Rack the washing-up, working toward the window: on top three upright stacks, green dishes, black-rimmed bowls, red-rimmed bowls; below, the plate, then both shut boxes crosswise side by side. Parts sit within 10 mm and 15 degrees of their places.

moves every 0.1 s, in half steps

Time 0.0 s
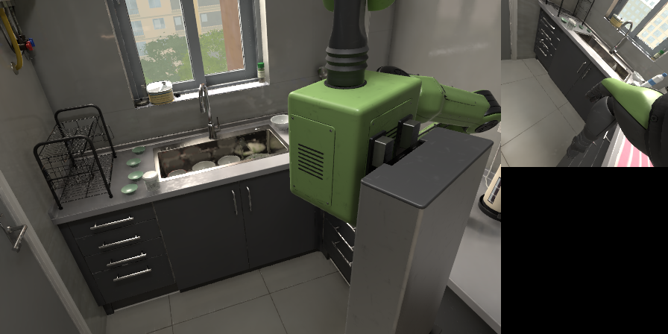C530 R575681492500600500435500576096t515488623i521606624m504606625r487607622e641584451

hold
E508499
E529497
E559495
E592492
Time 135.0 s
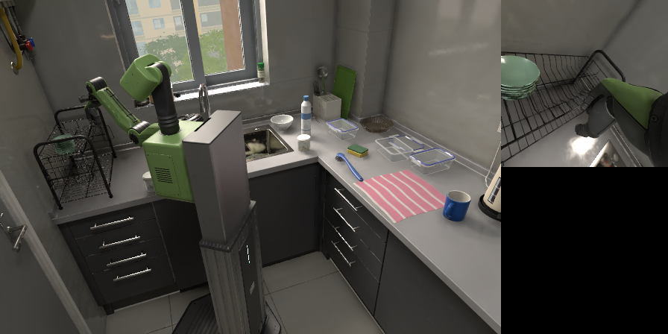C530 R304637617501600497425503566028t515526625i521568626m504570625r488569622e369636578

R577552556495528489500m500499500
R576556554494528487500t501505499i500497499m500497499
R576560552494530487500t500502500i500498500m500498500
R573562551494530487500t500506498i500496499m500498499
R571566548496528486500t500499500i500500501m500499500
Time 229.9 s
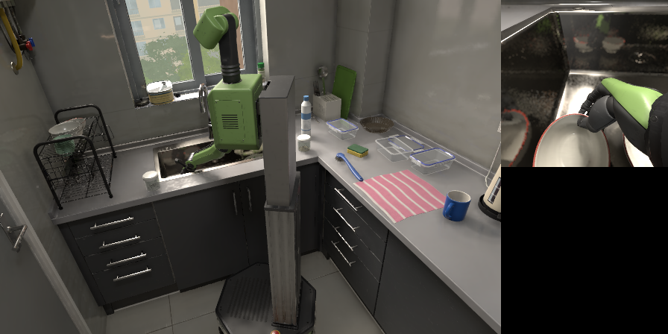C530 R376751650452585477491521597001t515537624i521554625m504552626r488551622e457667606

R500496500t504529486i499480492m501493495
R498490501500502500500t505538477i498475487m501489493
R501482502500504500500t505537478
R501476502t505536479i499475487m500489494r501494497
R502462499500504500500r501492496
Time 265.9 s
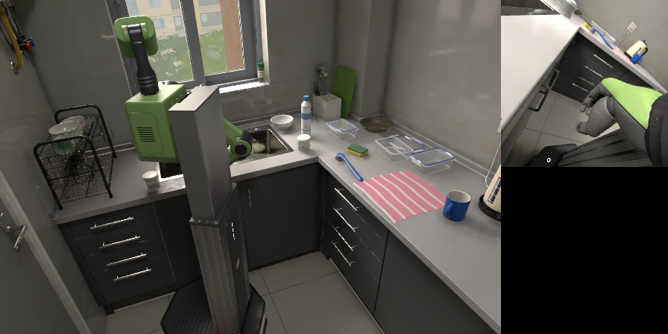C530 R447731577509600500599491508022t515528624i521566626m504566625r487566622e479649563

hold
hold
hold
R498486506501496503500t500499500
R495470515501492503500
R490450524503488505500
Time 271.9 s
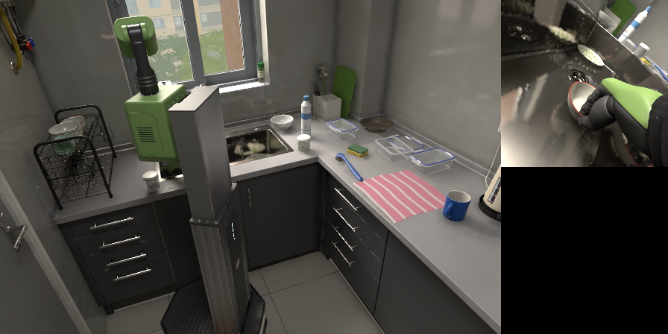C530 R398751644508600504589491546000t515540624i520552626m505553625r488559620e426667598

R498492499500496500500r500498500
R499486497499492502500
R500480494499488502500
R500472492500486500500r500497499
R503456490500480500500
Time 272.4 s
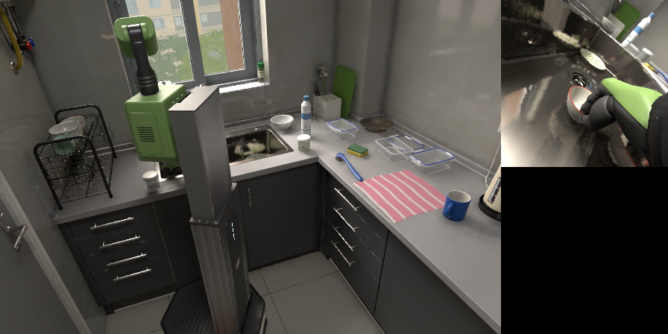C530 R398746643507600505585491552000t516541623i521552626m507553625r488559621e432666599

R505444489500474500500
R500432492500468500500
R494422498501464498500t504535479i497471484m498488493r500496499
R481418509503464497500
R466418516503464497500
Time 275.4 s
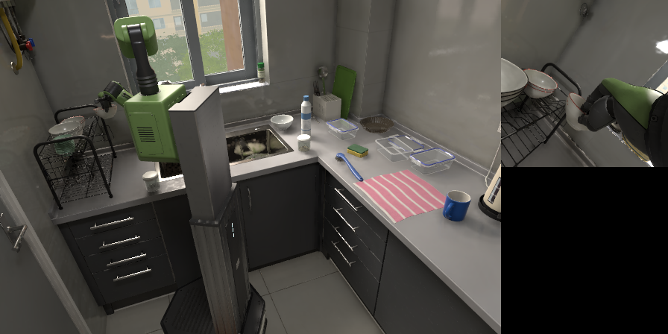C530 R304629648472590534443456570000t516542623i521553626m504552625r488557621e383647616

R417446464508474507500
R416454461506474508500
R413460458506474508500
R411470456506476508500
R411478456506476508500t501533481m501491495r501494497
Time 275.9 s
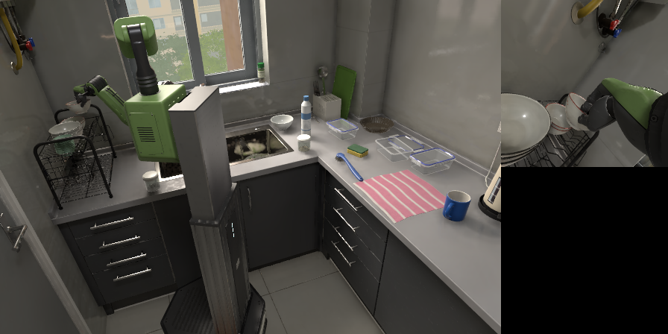C530 R278616636458586530430448550000t516542623i521553626m504552625r488557621e363643605

R415486457505478510500
R421490458504482508500
R441494469503486505500
R461496477503492505500
R483500488501496504500
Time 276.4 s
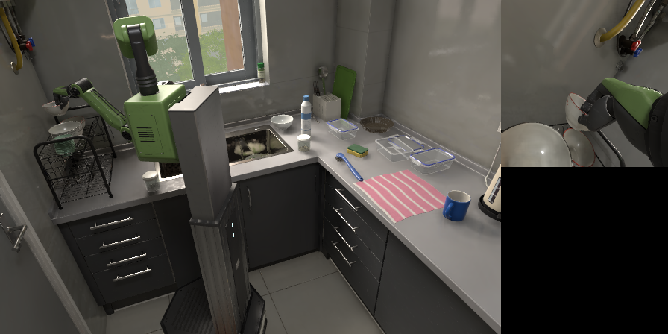C530 R259613627450582526427443538000t516542623i521553626m504552625r488556620e353638595

R495500496t500533482i497470483r500495498
hold
hold
B499500499
B493500489
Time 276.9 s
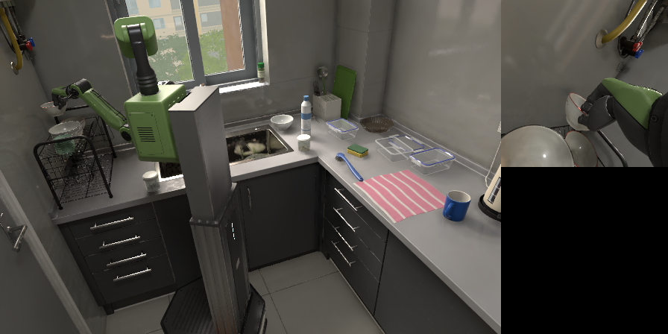C530 R259613627449582526427443537000t516542623i521553626m504552625r488556620e353639595

B483500473
R510496501 B475501459
R516492502 B474501456
B481501468
R495500497t499533482i497469482r501494497
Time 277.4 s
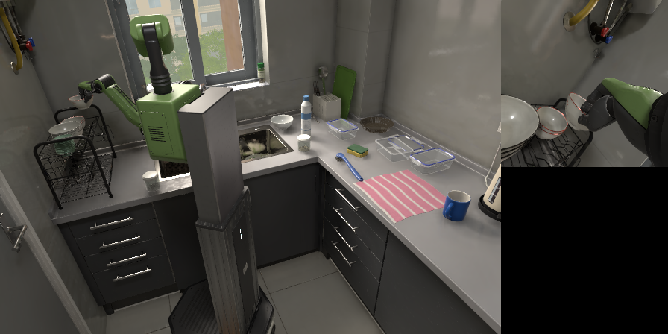C530 R287612644452582532433442546000t516542623i521553626m504552625r488556620e374639600

R483506495
hold
hold
hold
hold
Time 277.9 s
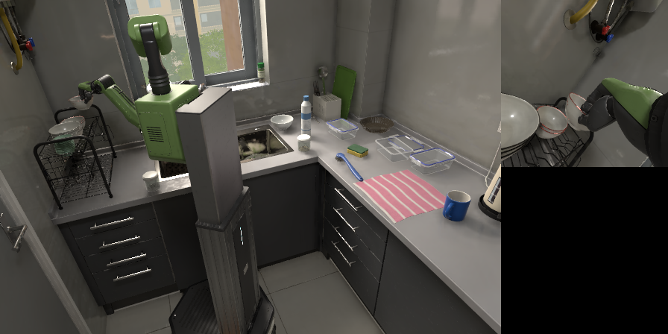C530 R284613643452582532432443546000t516541623i521553626m504552625r488556620e374639600

hold
hold
hold
hold
E503499
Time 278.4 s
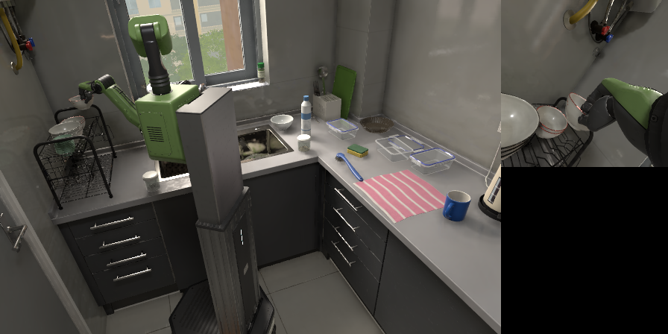C530 R284613643452582532432443546000t516541623i521553626m504552625r488556620e374639600

E520498
Rt498533482 E549497
E584495
E614493
E635492
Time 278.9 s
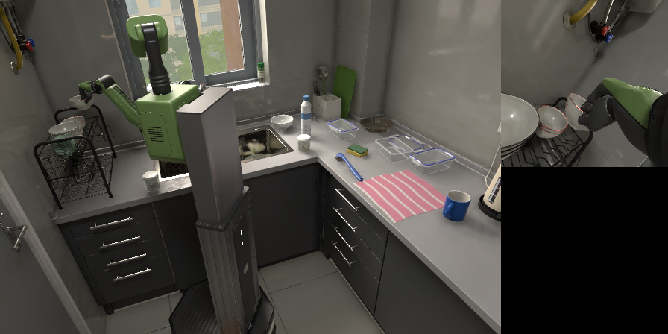C530 R284613643452582532432443546000t516541623i521553626m504552625r488556620e374639600

E644491
E639492
E621493
E592494
E556496
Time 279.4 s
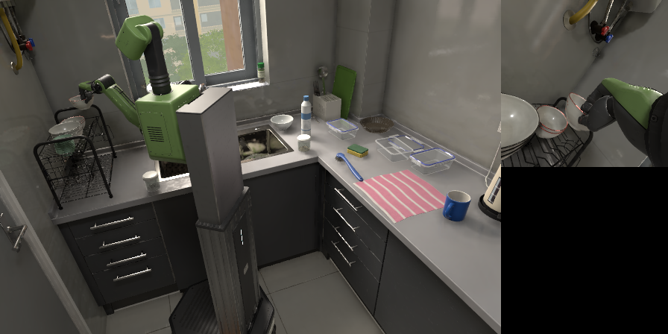C530 R284613643452582532432443546000t516541623i521553626m504552625r488556620e374639600

hold
hold
hold
hold
hold
hold
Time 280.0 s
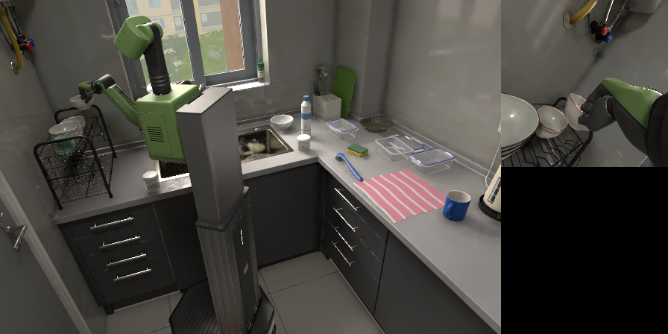C530 R284613643452582532432443546000t516541623i521553626m504552625r488556620e374639600

R487502498502498499500
R470508497502496499500
R448518496502492499500
R431526495504490501500
R428540492506488500500t498532482i497468481
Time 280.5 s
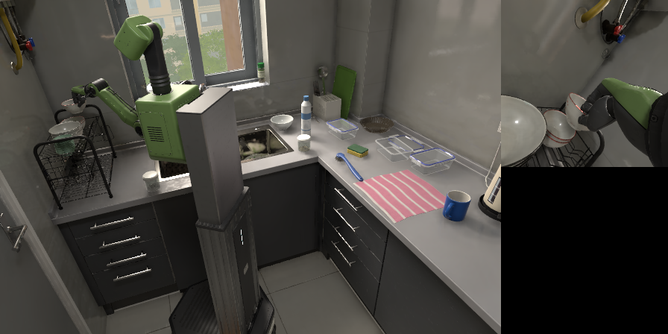C530 R272618642451582530429442540000t516541623i521553626m504552625r488556620e370635597

R436550491506490498500
R462562493
R487564498503498501500
R499554498
R502534499501500502500
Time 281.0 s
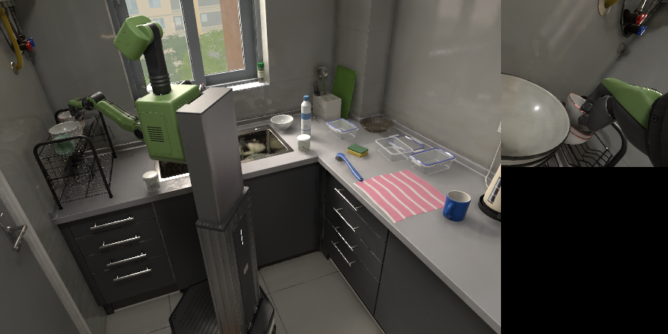C530 R265633641451582530427442536000t515541623i521553626m504552625r488556620e369637593

R499522498
R499518498
R501508497
R502502499
hold
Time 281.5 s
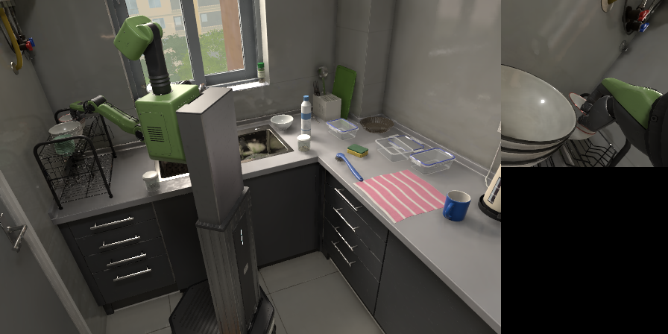C530 R265637641450582530427442536000t515541623i521553626m504552625r488556620e370639593

hold
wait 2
R502498499500500500500t498517493i499483492m501496498r500497499
Rt499500500i500499500m500499500r500499500
Rt501498500i502501500m500501500r500502500
Rt502498500i503502500m500502500r500503500
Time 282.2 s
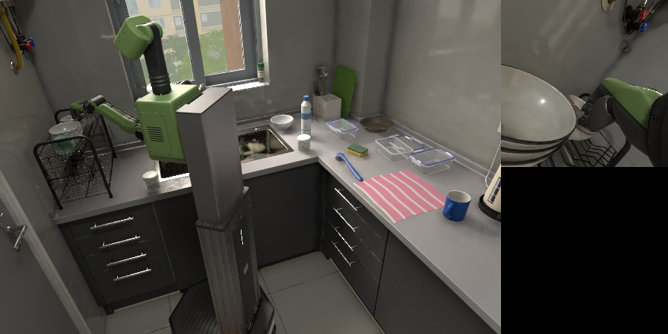C530 R265637641451582530427442536001t515539624i520555627m504553625r488557621e370639593

Rt501498499i501504499m500504499r500504500
Rt500493500i500512500m500509500r500508500
Rt500489500i501511499m500510500r500509501
Rt500493501i500506499r500505501
Rr500500501
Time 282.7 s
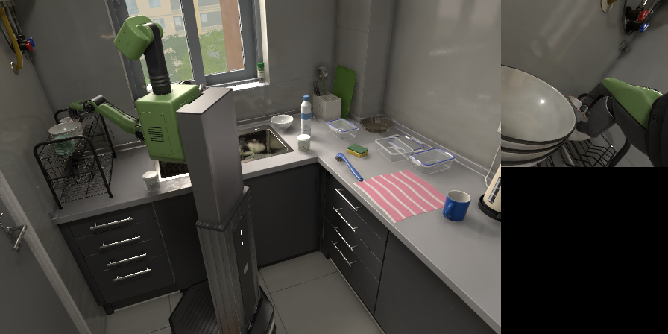C530 R265636641450581530427442536021t515529624i521566625m504564625r488567621e370639593

Ri500499500
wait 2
R500496500
R501492497
R504488494
R510488491t500499500
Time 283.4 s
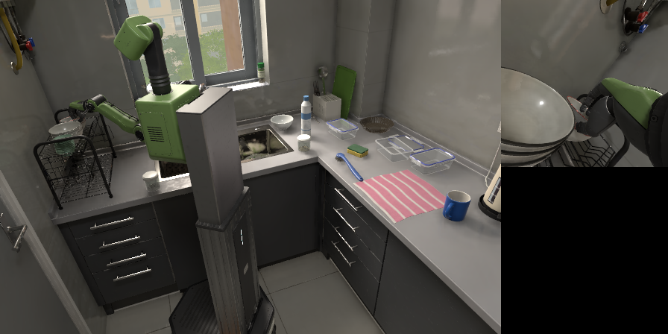C530 R265635641450582530427442536021t515529624i521565625m504565625r488566622e370639593

R513494487
R515500487
R511506490
R505512496
R499514498
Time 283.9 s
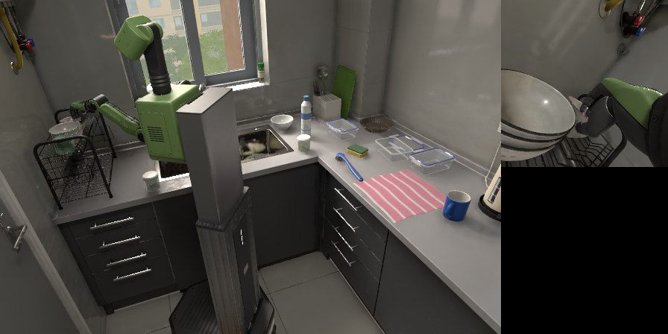C530 R268635638450581530427442536022t515528624i521565625m504565625r488566622e372642592

R499510498
R499506498
R500502500502500499500
R500496500
R500486500500500500500
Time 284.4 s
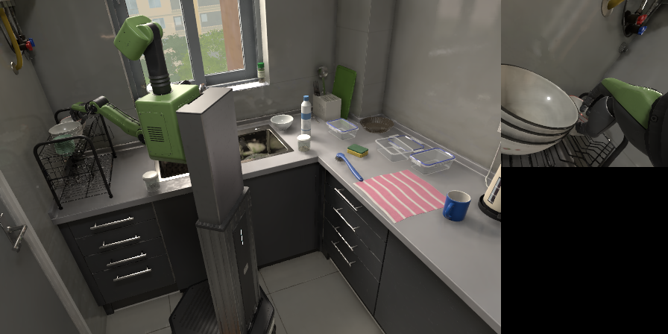C530 R268637638450582530426442535022t515528624i521565625m504565625r488566622e372643592

R500474500
R500464500
R500464500
R500470500
R500482500500500500500
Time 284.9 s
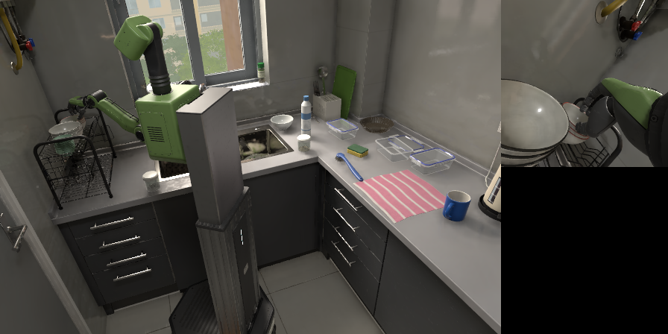C530 R268629638450581530427442536022t515528624i521565625m504565625r488566622e370639593

R500492500
hold
hold
R513502502500502500500
R532508507497504499500
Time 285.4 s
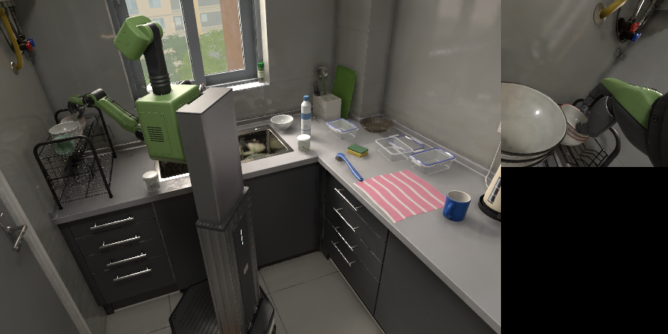C530 R269628638451582530427442536022t515528624i521565625m504565625r488566622e370640593

R555520514497508499500
R573530519497510497500
R587538522495514497500
R591538523495516497500
R591542521494516496500
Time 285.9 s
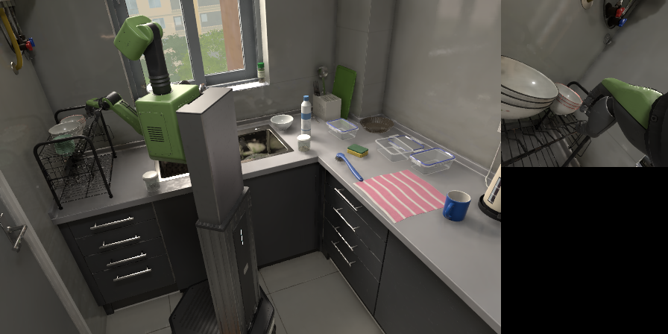C530 R289636643455583532430445546022t515528624i521565625m504565625r488566622e385651598

R591544521494516496500
R591546521494516496500
R590546519494516496500
R590546519492518496500
R590546519492518496500
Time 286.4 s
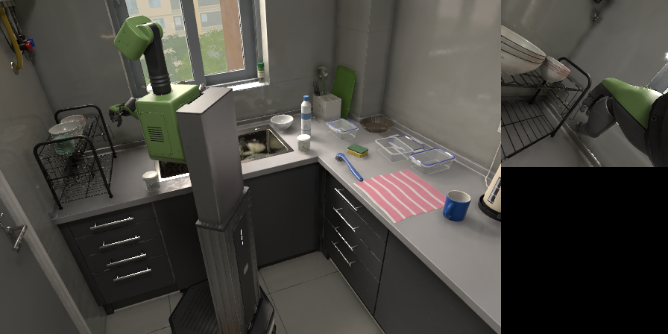C530 R314648649463587533436450559022t515528624i521565625m504565625r488566622e408659605

R590548517492518496500
R589550516491518497500
R589550516491520497500
R589550516490520495500
R588550514490520495500
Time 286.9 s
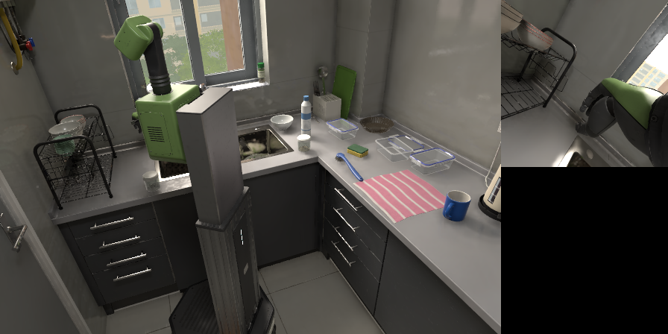C530 R338662653471590532447457573022t515528624i521565625m504565625r488566622e435656613

R588550514490522495500
R588552514490524495500
R588552512490524495500
R588552512490524495500
R588552512490524495500
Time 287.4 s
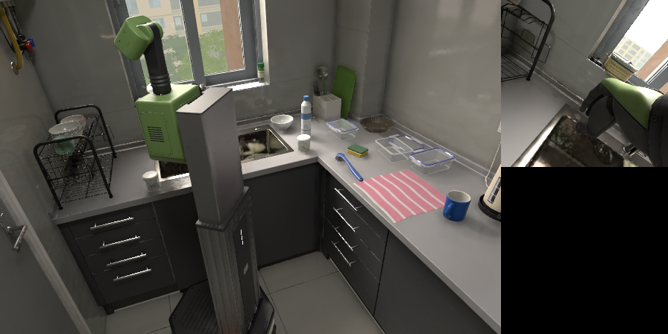C530 R363676657482594529462466586022t515528624i521565625m504565625r488566622e456644620

R587552510492526496500
R589552509492526496500
R589552509492526496500
R589552509494526496500
R590550511494526496500
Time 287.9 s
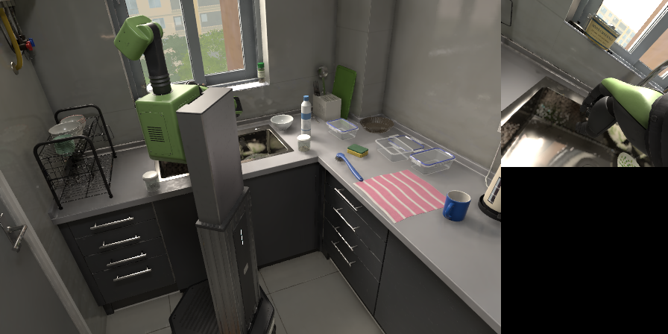C530 R387690659491596525482473595022t515528624i521565625m504565625r488566622e468629624

R592548510497526497500
R591548509497526497500
R591548509497524497500
R594548510497524497500
R594546510497522497500
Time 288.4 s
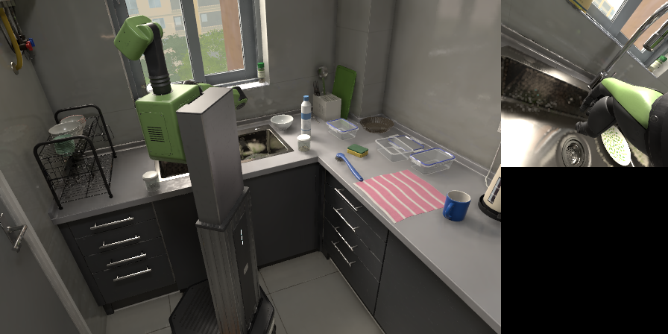C530 R412702662499597524504476597022t515528624i521565625m504565625r488566622e473620626

R593546508497522499500
R594544510497522499500
R595542509497520499500
R595542509497518499500
R595542509496518499500
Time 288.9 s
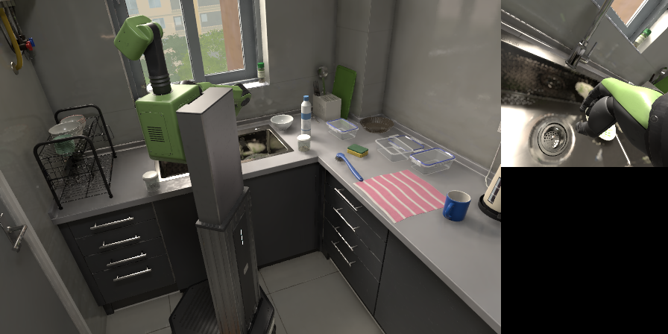C530 R438714665504598521522479595022t515528624i521565625m504565625r488566622e478617624

R595540509496518499500
R592536510496516499500
R583532509496514499500
R563524505498510501500
R541516504498506501500
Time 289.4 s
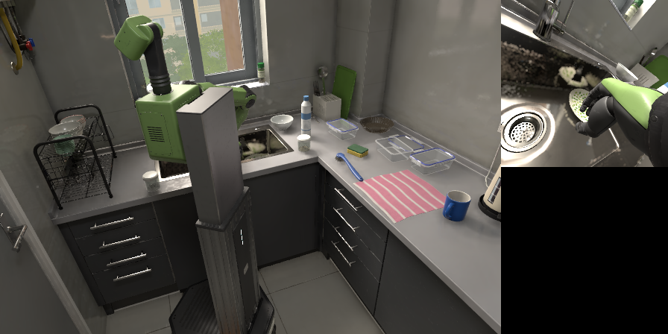C530 R459723668506598517534482592022t515528624i521565625m504565625r488566622e484618619

R521508502
hold
hold
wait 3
R497500499
hold
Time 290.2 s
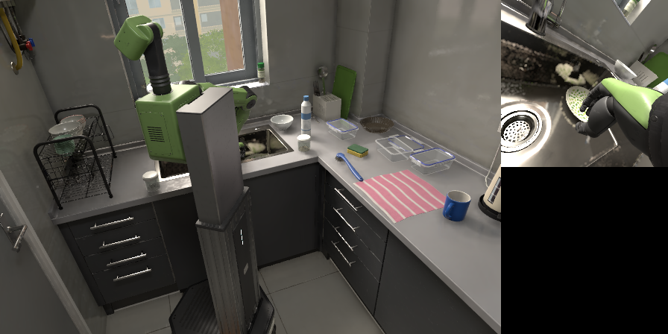C530 R463724668506599516536483592022t515528624i521565625m504565625r488566622e484619618

hold
hold
B501500504
B503500514
B505500528
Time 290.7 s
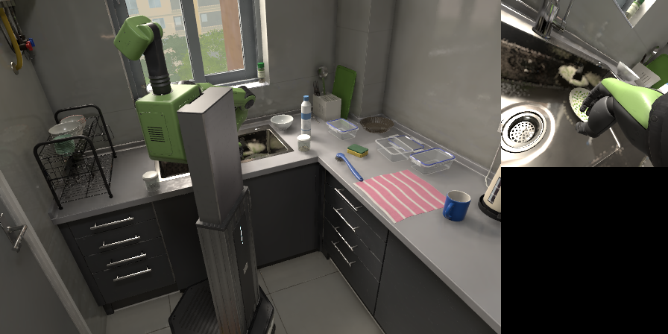C530 R458724669505599516533483593022t515528624i521565625m504565625r488566622e482619619

R496500501 B508500541
B511500552
R496500499 B513501561
B513501567
B513501570
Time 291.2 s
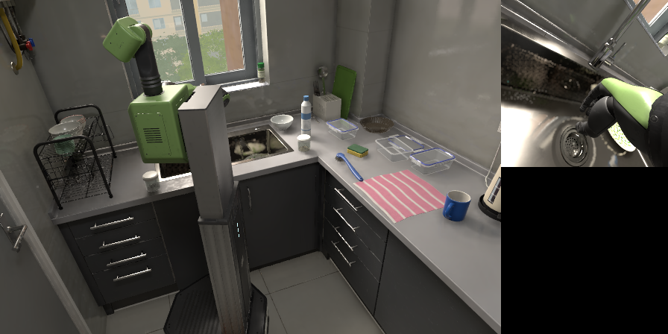C530 R414724672502599517511483598022t515528624i521565625m504565625r488566622e452619628

B514501570
B513501568
B512501562
B510501554
B508501543
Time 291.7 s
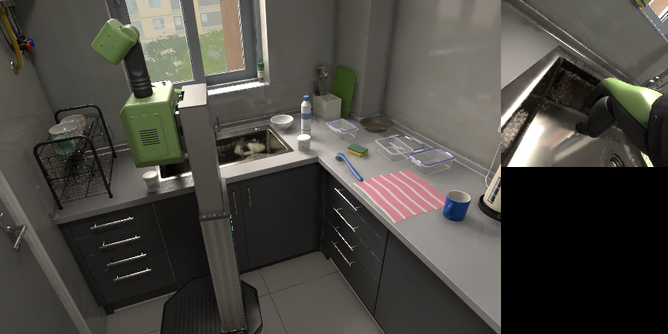C530 R371725664498599517489483598022t515528624i521565625m504565625r488566622e417619631

B504500530
B501500516
R504498501 B496500509
R503498503 B487500509
B475500516
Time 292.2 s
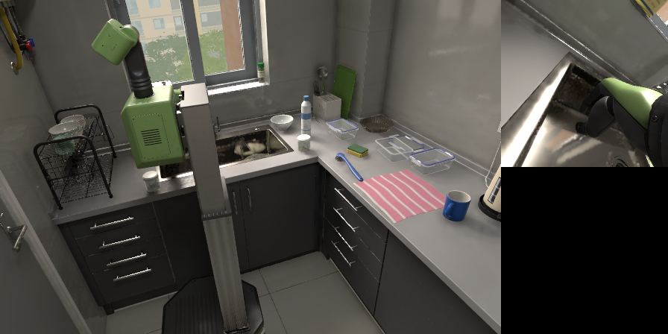C530 R369724663498599517485483597022t515528624i521565625m504565625r488566622e412619631

B464499525
R504498499 B454498533
B446498535
B440497535
B436497537
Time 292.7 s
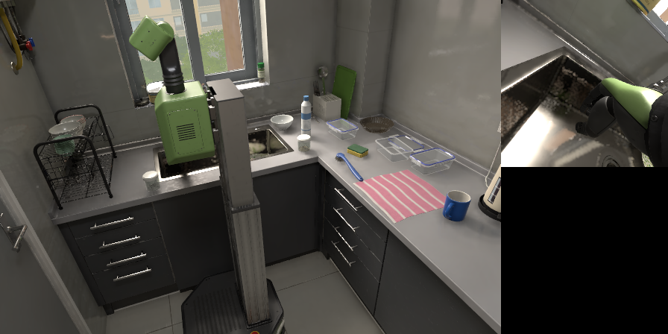C530 R381724663496599517475483595022t515528624i521565625m504565625r488566622e426619635

R500500500 B433496537
B434496536
B436496533
B441497528
B448497524
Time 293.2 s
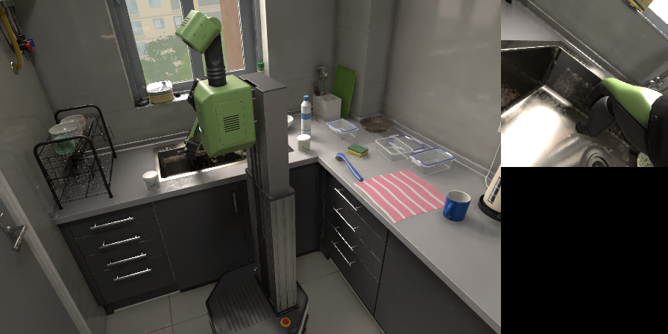C530 R396724665494599516464483592022t515528624i521565625m504565625r488566622e444619643

B456498520
B466498514
R500502500 B477498508
B489498503
B497498494
